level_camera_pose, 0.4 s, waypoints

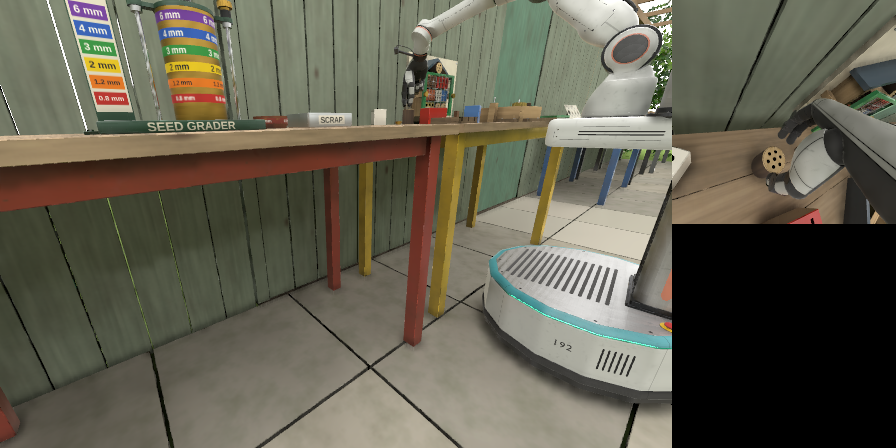R 368 -99 1533, 0 100 0, 5 0 100, 70, tips 21 21 177, 34 112 178, 9 112 178, -14 57 94, -30 55 84. Base. Camera 807, -1 33 94, 100 2 0
R592475633500600500505500600070t500500500i500500500m500500500r500500500l500500500 B500500500

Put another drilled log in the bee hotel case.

R592483633500600500505500600071m500501500
